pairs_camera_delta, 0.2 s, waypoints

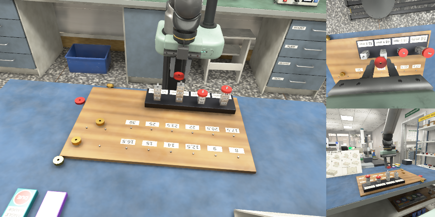R 52 -115 798, -7 74 67, 100 10 -1, 35. Base. Camera 579, 5 -76 -65

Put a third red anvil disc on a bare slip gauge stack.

position x=+10 y=+4 z=+7 rotation rx=+0.1 ry=+0.1 rz=-0.1 grip=-35
